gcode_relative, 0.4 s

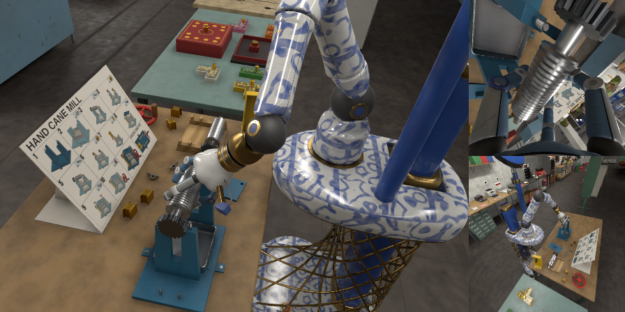R 420 331 227, 64 1 -77, 77 -1 64, 54, tips 0 -40 152, 27 19 149, -25 20 149. Base. Camera 247 861 807, 9 -76 -65, -98 -19 8

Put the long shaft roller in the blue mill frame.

G91 G1 X-0.7 Y-0.5 Z-29.9 A0.0 B0.0 C0.0 S38.7
